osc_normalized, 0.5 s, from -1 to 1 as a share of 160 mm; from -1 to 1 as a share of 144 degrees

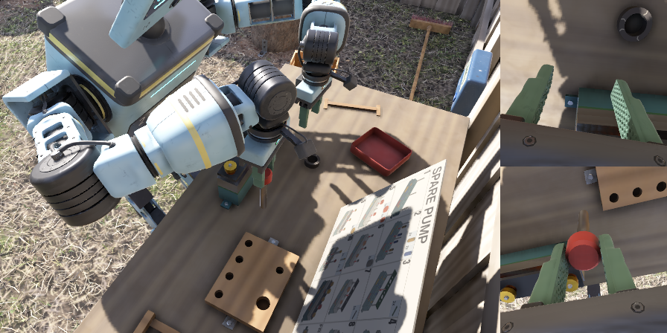R 509 -132 211, 0 0 -100, 8 -100 0, 31. L 469 175 107, -1 0 -100, -4 -100 0, 58. Base. Camera 735 -527 784, -35 53 -77, 84 54 -1

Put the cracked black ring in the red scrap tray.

[-0.511, 0.423, 0.181, 0.000, 0.000, 0.000, 1.00, 0.269, -0.313, -0.329, -0.001, 0.002, -0.021, -0.06, 0.000, 0.000, 0.000]
